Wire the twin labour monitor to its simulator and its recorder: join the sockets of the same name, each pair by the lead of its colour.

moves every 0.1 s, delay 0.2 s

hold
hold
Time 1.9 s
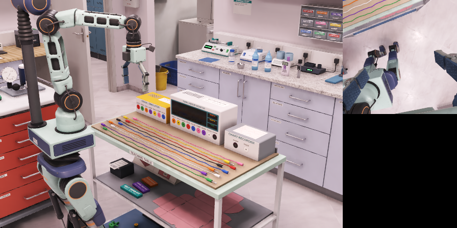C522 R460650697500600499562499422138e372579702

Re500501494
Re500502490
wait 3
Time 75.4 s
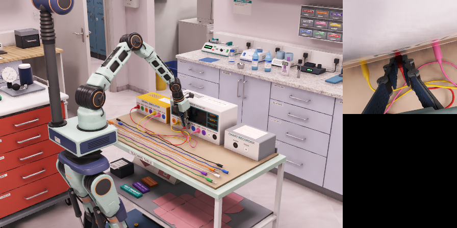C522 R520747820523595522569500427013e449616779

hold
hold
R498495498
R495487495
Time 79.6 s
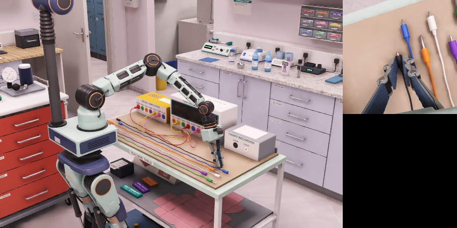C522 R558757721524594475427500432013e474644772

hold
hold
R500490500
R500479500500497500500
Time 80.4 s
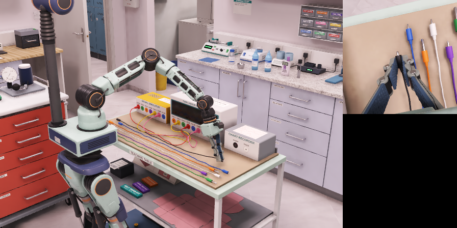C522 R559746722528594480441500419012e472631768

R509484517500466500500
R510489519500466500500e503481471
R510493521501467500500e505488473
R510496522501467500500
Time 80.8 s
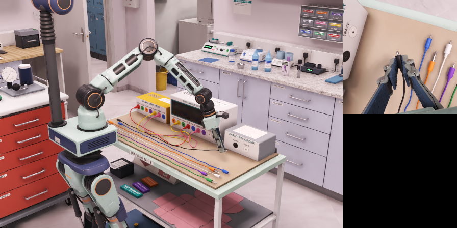C522 R562738729534594495487500401012e472619755

R511499522500466499500
R511502523500466499500
R512505524500467500500
R514509524500469500500
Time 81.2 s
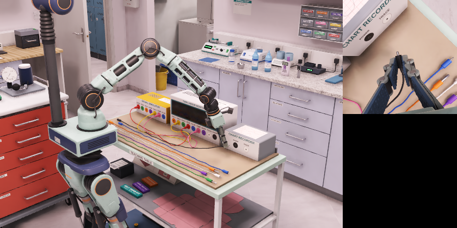C522 R567738739532594512536500407012e476618744

R515514523501476499500
R514519520501485499500
R512518514500492499500
R508514509
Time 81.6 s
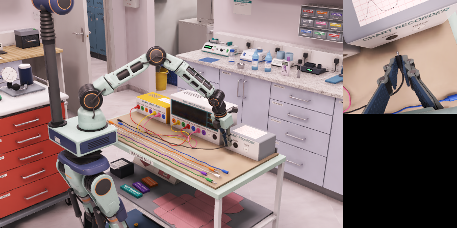C522 R574745749525594524568501427012e483628740

R504507504
R501502502501501500500
hold
R500499499500500500500
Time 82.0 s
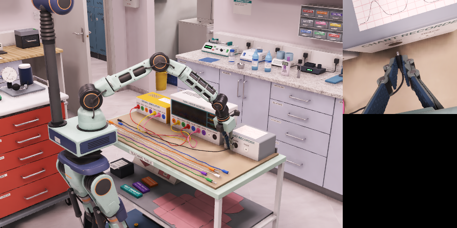C522 R575748751525594524568501427012e485632740

hold
R502500501
R504500503
R504500504499500500500
R504500505
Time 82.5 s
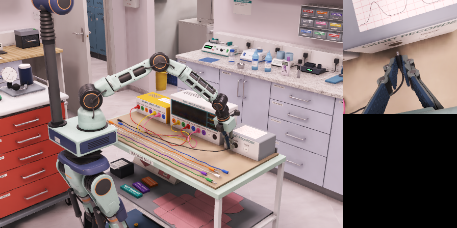C522 R576748751525594524568501427012e485633740

R504500505
R503501503
R503500502
R503500503
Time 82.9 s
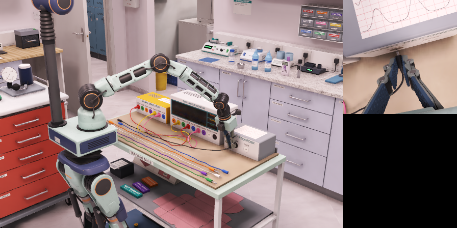C522 R577748753525594523568500427012e486634742

R504500503
R503500503
R504500503
R505500504500500500500
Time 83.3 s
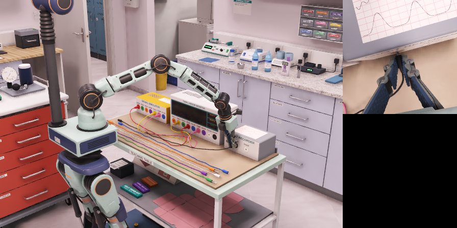C522 R579748754525594523568500427013e486636742

R506500505
R507500506
R508500507
R508499508
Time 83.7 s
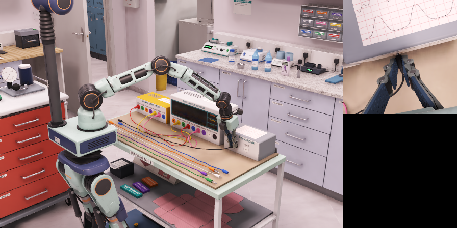C522 R579748755524594523568500427012e487638743

R508499508
R510499510
R511498511
R500501500500500499500
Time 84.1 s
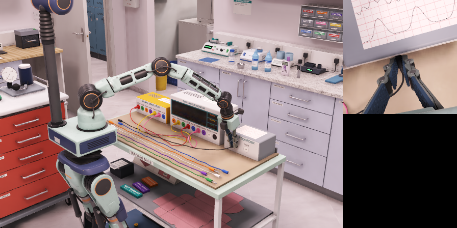C522 R580748756523595522568501427013e487640743

R500500500501500498500
hold
R500500501
hold
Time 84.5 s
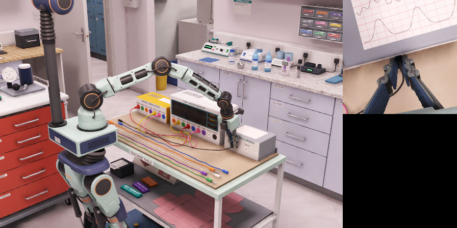C522 R580748756524595522568500427013e487638743

hold
R499499500501500499500
R498499499
hold
hold
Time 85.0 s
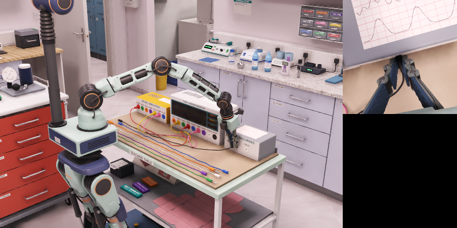C522 R580748756525594523568500427013e486637743

R500499500500500500500
hold
hold
hold
R499500500500500500510
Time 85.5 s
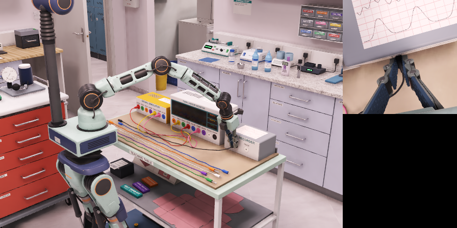C522 R580748756525594523568500427012e486637743

hold
hold
hold
R500499499
R496492496
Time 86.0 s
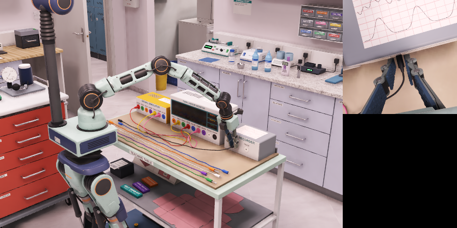C522 R580748756525594523568500427023e486637743

R489482493
R473477502
R456478516500499500500
R447485529500495501500
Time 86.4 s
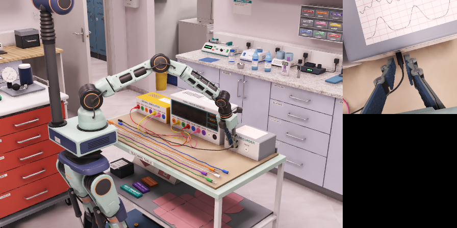C522 R577743754525594523568500427023e482628742

R445493536500490501500
R445500540500487501500
R446501541499485501500e478480511
R446501541499482501500e480483511
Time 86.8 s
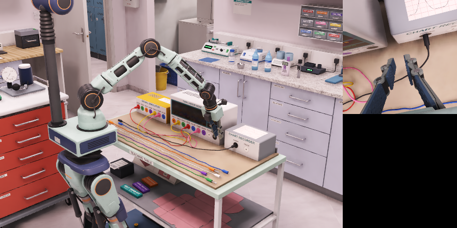C522 R554737767523594526575500434023e470612746

R446501542500481501500e482485508
R446501541500480501500e484487506
R445501541500479501500e485490507
R447501540500479500500e486492508
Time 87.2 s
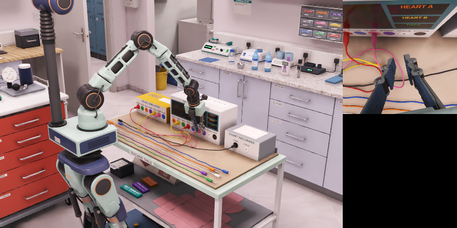C522 R531738785515594530590500455023e462605750

R446501541500478501500e487494509
R446501541500478501500e488496511
R446501541501478501500e488497513
R445501541501477500500
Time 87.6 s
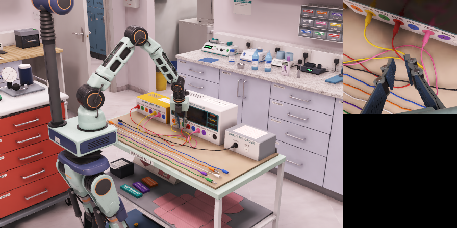C522 R508738803505594533599500486023e456602754

R446501540500477500500
R447501540500478501500
R445501541500479501500
R447501540500480500500
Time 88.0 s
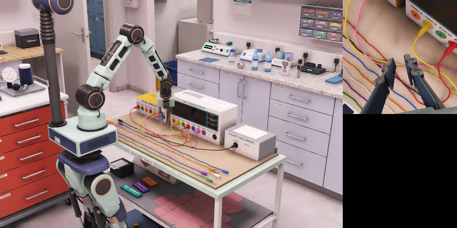C522 R484738820494594533598500520023e450602761

R446500540500480500500
R446500541500481501500e481508525
R446501541500483501500e479509526
R446501541501484500500e479510526
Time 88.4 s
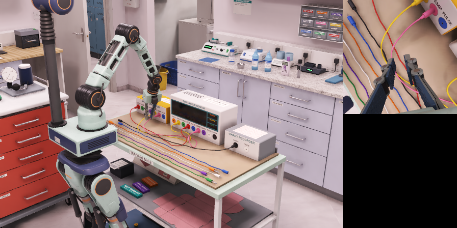C522 R461739838484594529587500549023e443605771

R446501540501486500500
R447505540501490500500
R449510538500495500500
R457517532500498500500
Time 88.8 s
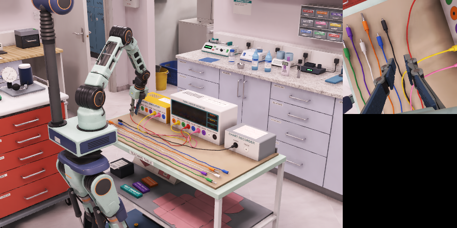C522 R438739856477594525574500567023e433610783

R468524524
R481524515
R491520508
R497511503
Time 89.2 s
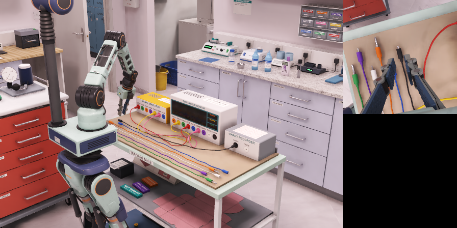C522 R421748869477594523572501570023e426619792

hold
hold
hold
R502505500501500501500
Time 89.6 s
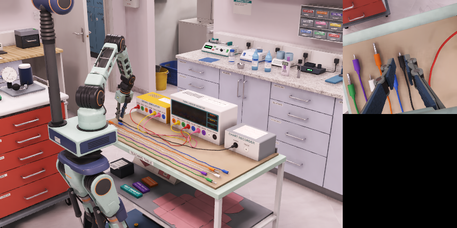C522 R419752870477594524572500569023e426621794

R504509500
R503511499
R501509500
R500508500
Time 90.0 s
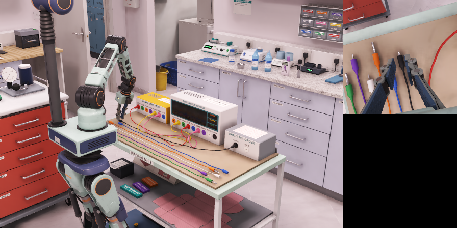C522 R420754870476594525572500569023e428623794

R500506500
R500503500
hold
hold
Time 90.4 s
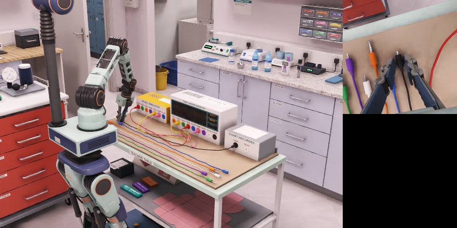C522 R420757870476594525572500569023e429624795

R500502500500500500478
hold
hold
hold
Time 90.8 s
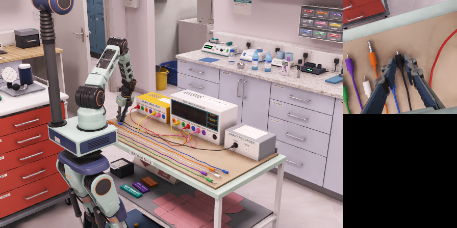C522 R420757870476594525572500569014e429625795

hold
hold
hold
hold
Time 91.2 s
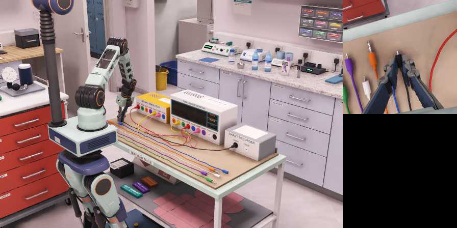C522 R420757870476594525572500569012e429625795

R499489500
R501476498e492483492
R511461492500501500500
R523456482500503500500
R538466472499508500500
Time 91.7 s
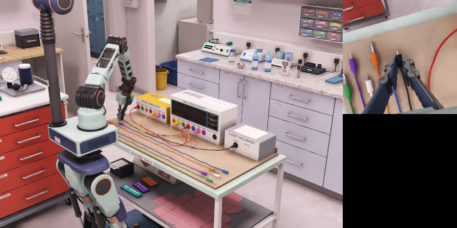C522 R421750869476594525572500569012e427618791

R548481464499514501500
R553493460500519501500
R555498459500521500500
R555500459499522500500
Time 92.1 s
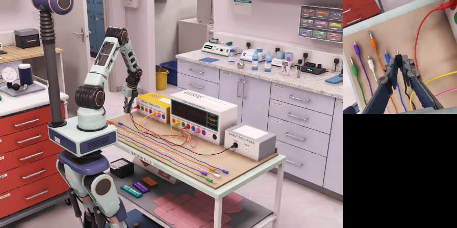C522 R438738857480594529582500557012e435606778

R555501459499524500500e512490479
R554501460499526500500
R554500460499527500500
R554500460500527500500
